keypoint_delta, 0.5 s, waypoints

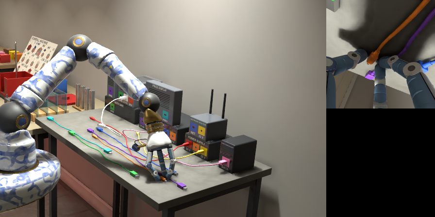R 47 638 1384, 28 88 -38, 81 0 58, 15, tips 0 -32 147, 6 3 146, -7 3 148. Base. Camera 653, 2 28 96, 100 -6 0

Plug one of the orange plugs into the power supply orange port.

R500504500511499508487499490t500508500i496499501m506498500 B500500500
